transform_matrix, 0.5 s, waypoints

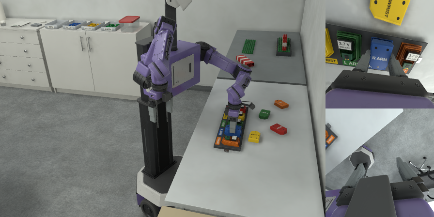R 373 -445 1068, 0 0 -100, 0 -100 0, 94. L 484 -21 830, 0 0 -100, 41 -91 0, 51. Base. Camera 1239 -1333 1778, -61 63 -48, 74 67 -5
right matrix: 1.000 0.001 -0.001 0.373 0.001 -1.000 0.000 -0.445 -0.001 0.000 -1.000 1.068; gripper: 0.094
left matrix: 0.911 0.412 -0.003 0.484 0.412 -0.911 0.002 -0.021 -0.002 -0.003 -1.000 0.830; gripper: 0.051
base: 0.000 0.000 0.000

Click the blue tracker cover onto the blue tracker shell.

right matrix: 1.000 0.001 0.001 0.372 0.001 -1.000 0.000 -0.445 0.001 0.000 -1.000 1.069
left matrix: 0.911 0.411 -0.001 0.484 0.411 -0.911 0.001 -0.021 0.000 -0.002 -1.000 0.834; gripper: 0.041
